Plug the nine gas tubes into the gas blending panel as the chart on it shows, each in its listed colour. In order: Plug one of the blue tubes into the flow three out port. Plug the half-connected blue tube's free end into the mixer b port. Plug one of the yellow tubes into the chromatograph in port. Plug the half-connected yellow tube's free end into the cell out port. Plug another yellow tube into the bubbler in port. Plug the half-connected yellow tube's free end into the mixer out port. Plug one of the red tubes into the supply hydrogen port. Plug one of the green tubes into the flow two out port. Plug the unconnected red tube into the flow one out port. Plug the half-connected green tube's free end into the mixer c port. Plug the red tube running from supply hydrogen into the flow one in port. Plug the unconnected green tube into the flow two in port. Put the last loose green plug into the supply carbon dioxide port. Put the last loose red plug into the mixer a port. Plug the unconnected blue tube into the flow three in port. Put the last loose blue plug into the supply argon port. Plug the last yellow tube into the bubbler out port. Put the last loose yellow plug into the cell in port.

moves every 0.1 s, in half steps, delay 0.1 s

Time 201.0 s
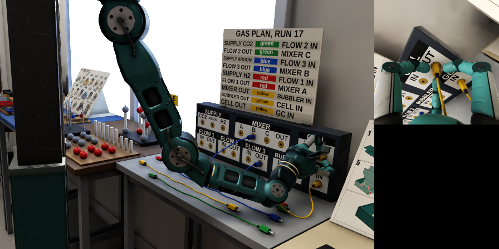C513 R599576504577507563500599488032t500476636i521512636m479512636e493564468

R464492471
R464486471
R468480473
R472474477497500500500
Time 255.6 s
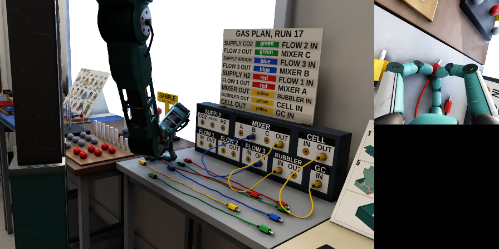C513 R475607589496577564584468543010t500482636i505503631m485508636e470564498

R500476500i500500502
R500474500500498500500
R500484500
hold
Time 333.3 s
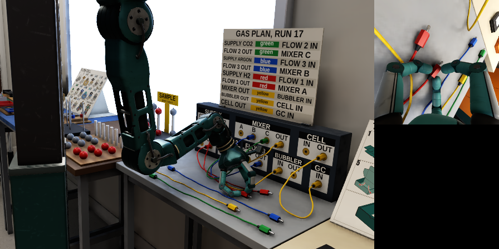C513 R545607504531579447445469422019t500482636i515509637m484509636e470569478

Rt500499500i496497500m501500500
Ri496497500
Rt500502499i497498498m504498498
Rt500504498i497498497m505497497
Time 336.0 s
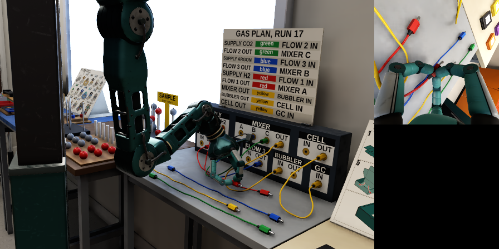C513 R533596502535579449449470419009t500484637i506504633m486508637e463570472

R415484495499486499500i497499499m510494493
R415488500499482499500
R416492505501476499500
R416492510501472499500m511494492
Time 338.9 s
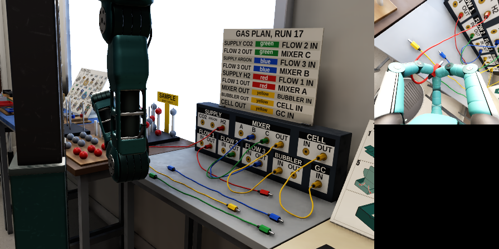C513 R458584557558567547576474441009t500484637i506503633m486508637e461570467

R521500596501470499500i499500500m510493491
R537504593500476500500m510493491
R551508588500478500500m510493491
R563510580501486501500m510492491
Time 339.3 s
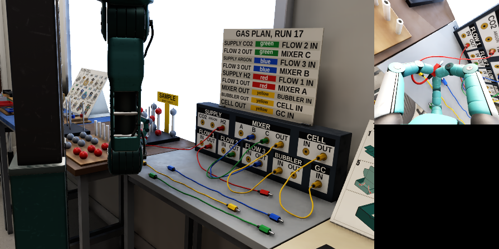C513 R465585580547566559588473460009t500484637i506503633m486508637e459570480

R571514571501496501500i499500501m510492492
R577520563500506500500i499500501m510492492
R580524554500512500500i499500501m510492492
R583526549500514500500m510492491
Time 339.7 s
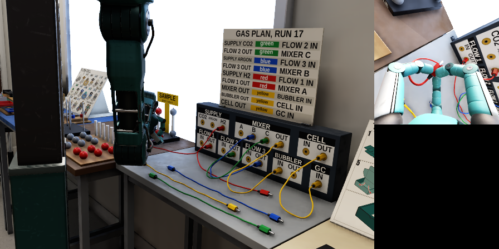C513 R479588593547566558587474459010t500484637i506503633m486508637e462567492

R585528545500516500500m510492491
R576526537500514500500m510492491
R561522529500512500500m510492491
R554518525501510499500m510492491
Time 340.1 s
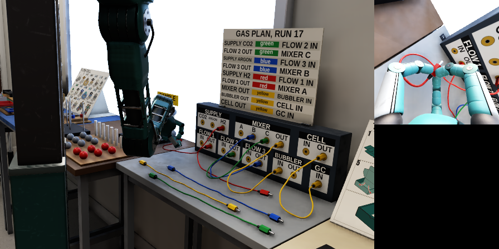C513 R496594602553566553583474450010t500484637i506503633m486508637e467564500

R550518523501508499500i499500501m510492491
R545516521500508500500i499500501m510492491
R543514518500506500500i500501501m509493492
R526508512500504500500i500500501m510492491
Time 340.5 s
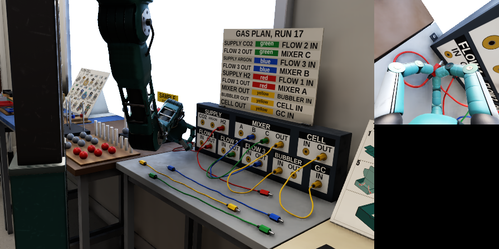C513 R507597607556566550579474445010t500484637i506503633m486508637e471561506

Rt500506495i502502502m508493493
R500500500m508493493
R499500499m508493493
Ri501501502m508493493
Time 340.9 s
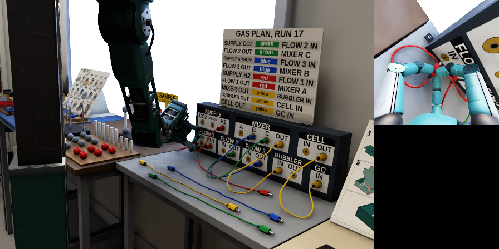C513 R509598608557566549579474444011t500483637i507504634m486508637e471561507

Rm508493493
R500496500m508494493
R499488499m508494493
R497478497i499500500m508494493
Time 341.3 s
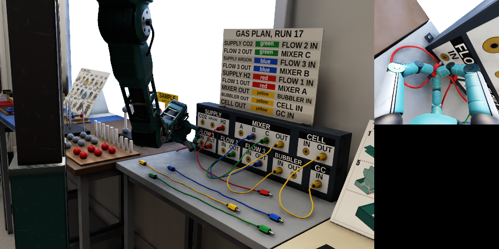C513 R509598608557566549579474444011t500483637i508504635m486508637e471561507

R499472499m508494494
R501472501m508494494
R507480505m508494494
R508494506t500506496m508494494
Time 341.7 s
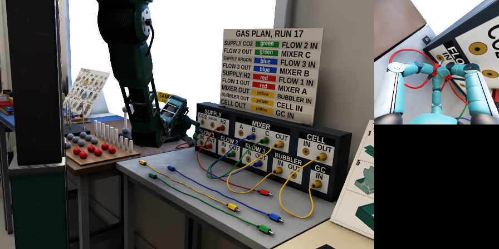C513 R509592608557566549579474444011t500483637i508504635m486508637e472560507

R508506506m508494494
R504514504m508494494
R501520501m508494494
R500522500i499500499m508494494
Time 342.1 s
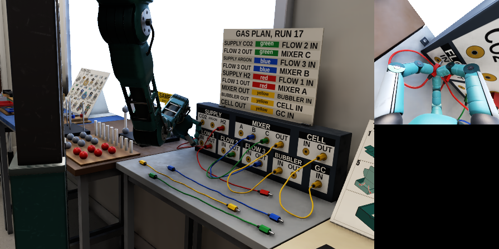C513 R511594609557566549578474444011t500483637i508504635m486508637e472560508

R499524499m508494494
R500518500i499499499m508494494
R500510500m508494494
Rm508494494
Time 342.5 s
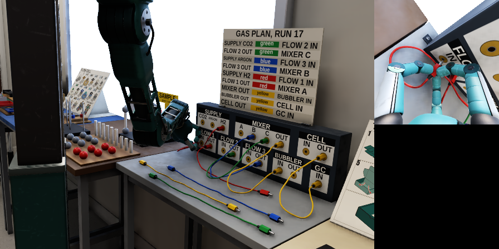C513 R511598609557566549578474444011t500483637i507504634m486508637e472560508

Rm508494494
Rm508494494
R500500500m508494494
R503502503499504501500m508494494
R504502504497506503500m508494494
R507502505m508494494
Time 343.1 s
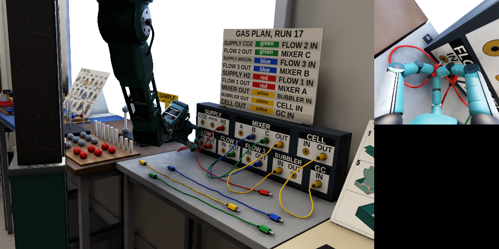C513 R511599610558566548578474443011t500483637i507504634m486508637e472559509

R507502505m508494494
R508500506m507494494
R508496506503500497500m507494494
R505494503509498492500m507494494
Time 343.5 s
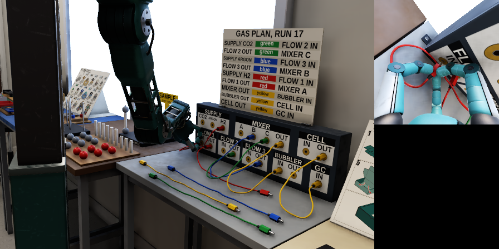C513 R512599611558567547577474442011t500483637i507504634m486508637e473558510

R503492500514496485500i498499499m508494494
R504490502515496481500t500507496i498499499m509493494
R504492502514498482500t500508495i497498497m510493492
R507494505m510493492
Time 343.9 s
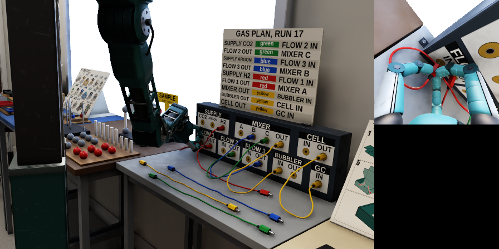C513 R513598611563556554576471441010t500483637i506503633m486508637e471561506

R508498506m510493492
R508496506501500499500i499499500m510493493
R510496505m510493492
Rm510493492
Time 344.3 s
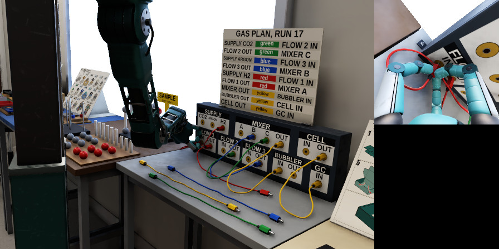C513 R513597611564554555575470441008t500483637i504502631m486508637e471561506

Rm510493492
Rm510493492
Rm510493492
Rt500505497m506495496
R504498502t500501499i499500500m501499499
Rt500499500i501500500m499500500
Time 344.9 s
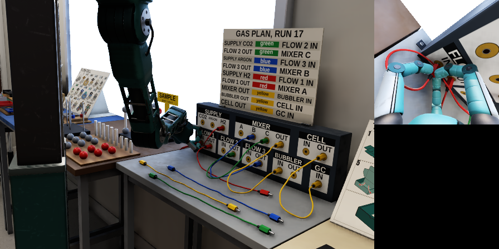C513 R514597611564554555575470441009t500483637i504502631m486508637e471561506

Rt500498500i502501500m499501500
R501500501503498495500t500498500i503502500m498501500
R499504499504496483500t500497500i503502500m497502500
R496506498505496472500t500497500i508505502m496502500
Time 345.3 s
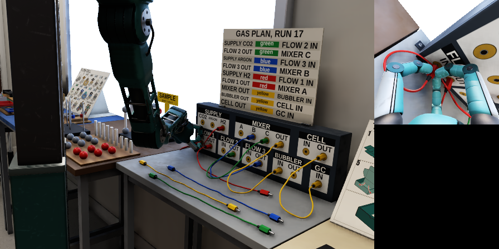C513 R514597612565550556575469441013t500481637i506503631m485509637e470562505

R496506498505496466500i509505504m498501500
R496508498505494466500t500499499i509505504
R497506497506496468500t500501499i506503503m500500499
R499506499506498468500
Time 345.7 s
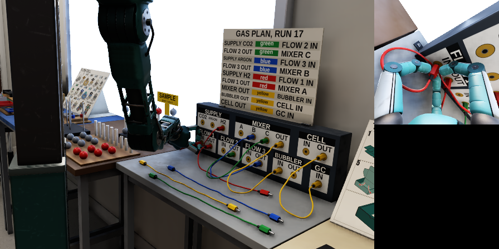C513 R514598612573531560567453443023t500478637i515509635m482510637e468563503

R499506499505498466500i502501501
R497506500505498472500
R497502500502498485500
hold
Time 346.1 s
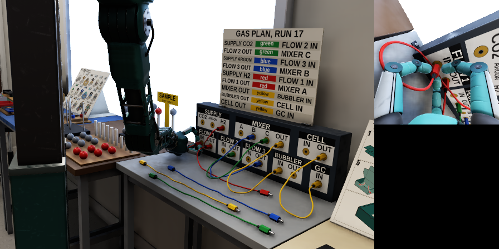C513 R513598612577513562557442442024t500480636i517510636m482510636e466563503

hold
Rt500504500i497498500m503498500
R500502500t500505500m504498500
Ri496498500
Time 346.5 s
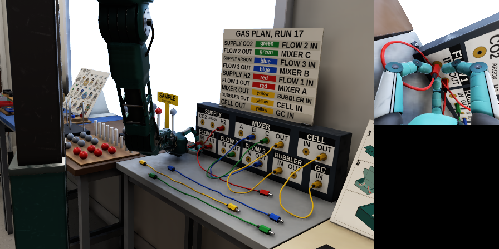C513 R513598612577512562556441442019t500483636i516509636m484509636e466563503

Rt500504500i496498500m504498500
Rt500499500i496498500m502499500
Ri496498500m499500500
Ri496498501
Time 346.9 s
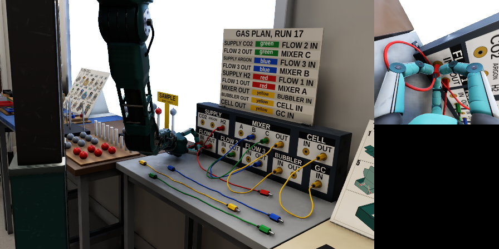C513 R513598612577512562556441442014t500483637i512507636m486508637e466563503

Ri496498500
Rt500506497i494496495m508495495
Rt500512492i487492487m516491488
Rt500515490i483490483m520488484
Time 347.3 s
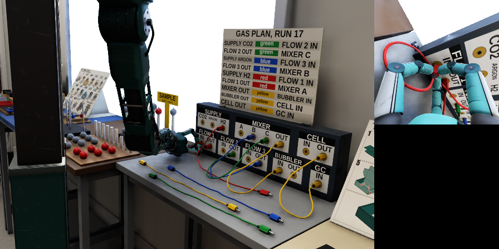C513 R513598612577512562556441442011t500485636i510506636m487508636e466563503

hold
Rt500515490i481489482m521488483
R503502500t500517488i479488479m523487480
R504502502t500518487i478487478m524486479
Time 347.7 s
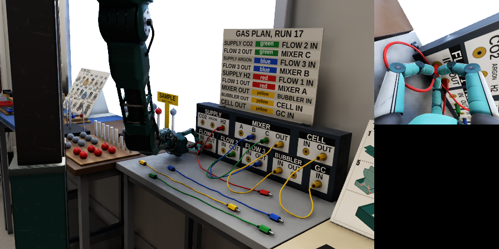C513 R513598612577512562556441442011t500486636i510506636m487507636e467563503

R507502505500500500500
R509504508
R514504509501500499500
R515504511
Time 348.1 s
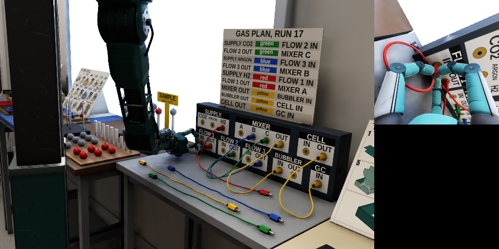C513 R514598612577511563556441441010t500486635i510506636m487507636e467562504

R518504514
R519504515500502500500
hold
R512504508t500516488i479488480m522487480
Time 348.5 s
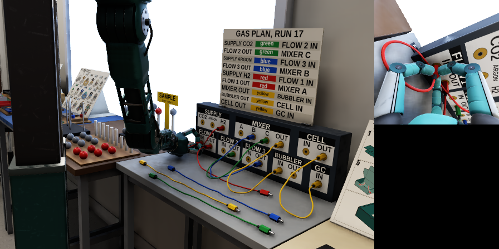C513 R515598613578510562555441441010t500486635i510506636m487507636e467562506

R505504503t500508494i488493489m514492489
R503504500t500497500i502501498m500500498
R501504499t500491502i510506501m493504501
R500502497t500490502i511507501m491505501
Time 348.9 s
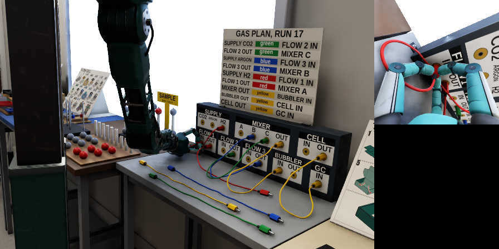C513 R515598613578510562555441441014t500483635i512507635m487508635e467562505

R497500497t500491502i511506502m491505502
Rt500494501i504502501m493504502
Rt500496500m495503501
hold
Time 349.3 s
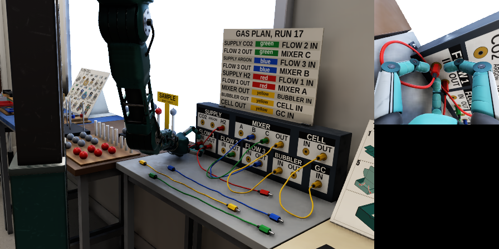C513 R515598612578511562555442441034t500475637i521512637m478513637e467562504

Rm499501500
Rt500499500m498501500
Rt500504499i497498498m503498498
R489496494t500507497i493496496m507496496
R474488483t500509496i489494494m511493494
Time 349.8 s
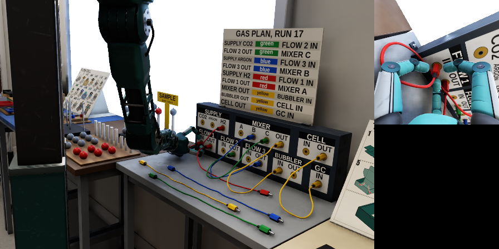C513 R514598612578511562555442441029t500478635i518511635m479512635e467563503

R467480475
R466476474t500496502i505503503m497501503
R467476475
R473480479
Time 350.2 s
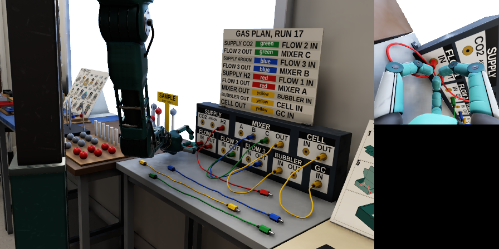C513 R506594607578511562555441441024t500479635i516509635m482510635e463566496

R487488488
hold
hold
R500500500
hold
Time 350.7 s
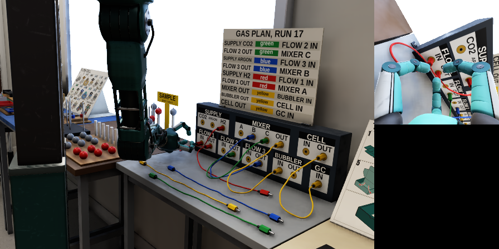C513 R505592605578510562555441441030t500476636i520511636m480512636e462567494

hold
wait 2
R485486486
R471472467
R464464438500504503500
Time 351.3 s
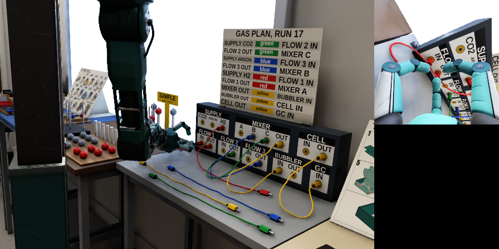C513 R502590603578511562555441441030t500476636i520511636m480512636e461568490

R467464417501510504500
R475470402504520510500
R484478397505528514500
R488482396506534516500
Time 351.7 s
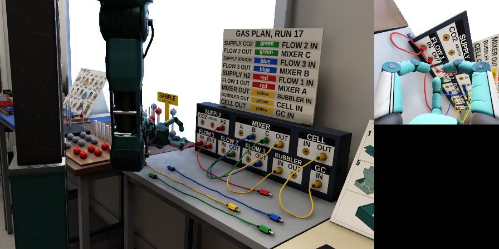C513 R496583584583515554553445435030t500477636i520511636m480512636e460570474

R489482395506538516500
R491482393505538517500
R495482395506538519500
R509484396506540519500
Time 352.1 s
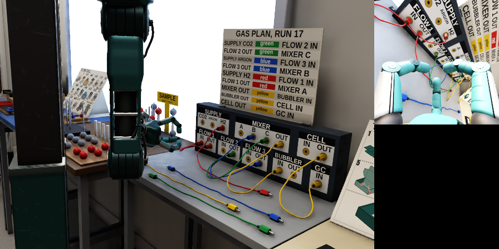C513 R493580561591525533541454421030t500477636i520511636m480512636e461570463

R525488398506540519500
R543494403504540520500
R556496410503540519500
R566498415505538517500
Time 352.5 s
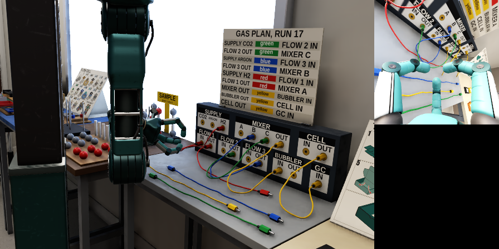C513 R500578539592538508523462410030t500477636i520511636m480512636e462569456

R570498416505538517500
R572498418505538517500
R572498418506538519500
R570498416506538519500
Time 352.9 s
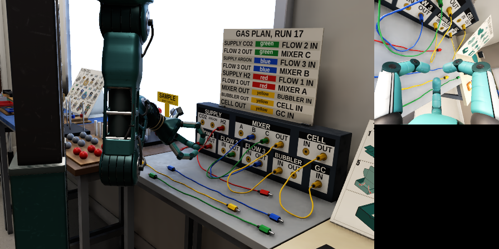C513 R515578519585550484502468405030t500477636i520511636m480512636e456569452

R569500415505536517500
R565504413503536519500
R559508410503536519500
R551514407505536517500
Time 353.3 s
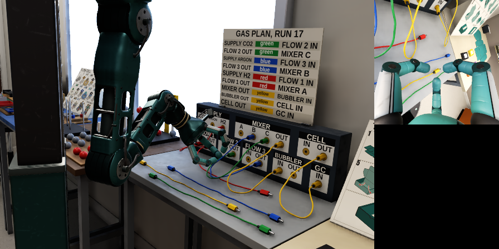C513 R528579500570563465480470407030t500477636i520511636m480512636e451569457

R546520404505538517500
R540522400505538517500
R537526400505534517500
R537532403503528516500
